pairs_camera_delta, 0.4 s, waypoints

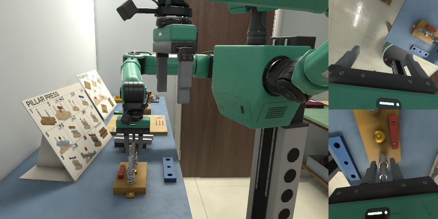R -106 145 861, -2 97 26, -100 -1 -5, 32. L 14 -37 489, -2 97 24, -32 -24 92, 110. Base. Camera 431, 2 -97 -24

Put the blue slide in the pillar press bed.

R: position x=+0 y=-8 z=-2 rotation rx=-0.1 ry=-0.1 rz=+0.0 | L: position x=+0 y=+0 z=+0 rotation rx=+0.0 ry=+0.0 rz=-0.1 | base forward=+0 left=+0 turn_left=+0.0
